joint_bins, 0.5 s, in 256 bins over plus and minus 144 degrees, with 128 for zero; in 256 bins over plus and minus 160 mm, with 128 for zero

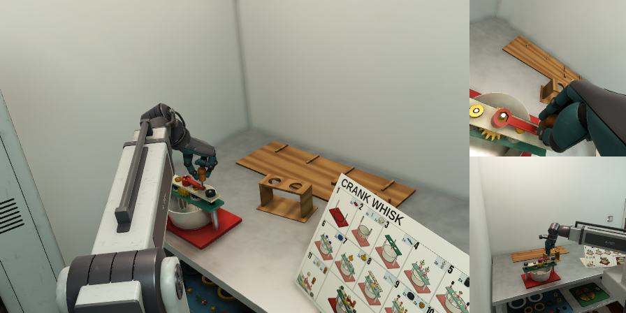R joints -59 96 45 -28 -77 60, 420 471 1049, -6 4 -100, 100 1 -6, 9, tips 14 34 122, 23 54 121, 5 62 122, -8 29 64, -17 31 56. Torso joints 696. Base. Camera -44 -593 1701, 42 78 -47, 84 -53 -11

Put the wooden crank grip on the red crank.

128 128 130 128 127 129 0 128 128 128 128 128 128 128 128 128 128 128 128 128 128 128 128 128 128 128
